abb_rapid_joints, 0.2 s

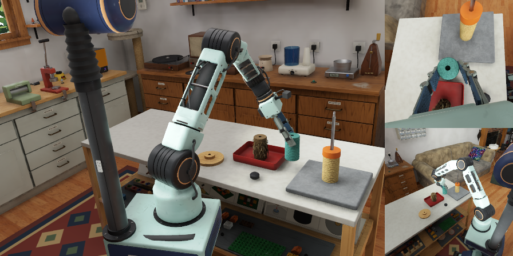R joints 29 36 17 91 -48 58 105, 535 -298 137, -3 -50 -87, -100 6 0, 54. Torso joints 284. Base. Camera -746 -307 726, 88 28 -38, 26 -96 -9
MoveAbsJ [29.2,35.5,16.8,91.2,-47.7,57.6,105.3], vmax, fine, tool0;
g_MoveTo 53.6;
Set_torso [284.0];
Set_base [0.0,0.0,0.0];

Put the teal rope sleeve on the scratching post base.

MoveAbsJ [31.4,31.6,18.6,88.8,-45.0,62.3,100.0], vmax, fine, tool0;
g_MoveTo 44.7;
Set_base [-0.1,0.1,0.0];
